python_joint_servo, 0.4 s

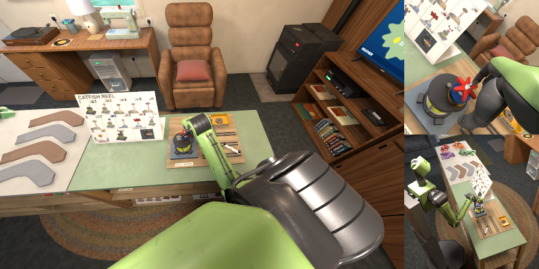R joints 6 4 121 -90 8, 484 -181 177, 0 1 -100, 99 -11 0, 42, tips 15 9 124, 16 90 125, 7 43 74, -10 40 66. Torso joints 816. Base. Head -31 56. Camera 112 -36 759, 48 -29 -83, -51 -86 0
arm.servo_j([0.100, 0.074, 2.118, -1.574, 0.133])
arm.gripper.move(0.042)
arm.move_thumb(0.015, 0.009, 0.124)
arm.move_index(0.016, 0.090, 0.125)
arm.move_middle(0.007, 0.043, 0.074)
arm.move_ring(-0.010, 0.040, 0.066)
torso.move(0.816)
base.move(0.000, 0.000, 0.000)
head.move(-0.539, 0.974)

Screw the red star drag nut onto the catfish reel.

arm.servo_j([0.061, 0.095, 2.165, -1.583, 0.161])
arm.gripper.move(0.039)
arm.move_thumb(0.015, 0.010, 0.124)
arm.move_index(0.014, 0.084, 0.125)
arm.move_ring(-0.010, 0.040, 0.065)
head.move(-0.537, 0.973)
